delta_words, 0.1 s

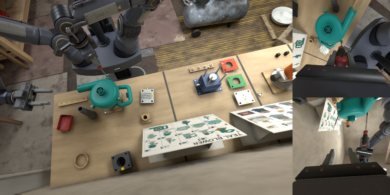R -489 552 222, 100 7 0, -1 1 100, 45. L -291 544 385, 0 100 0, -56 0 83, 32. Base. Camera 888, -10 93 34, 99 10 0

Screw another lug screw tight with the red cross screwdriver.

R right 0 L right 1 up 6 ccw 13 close 4 B500500500
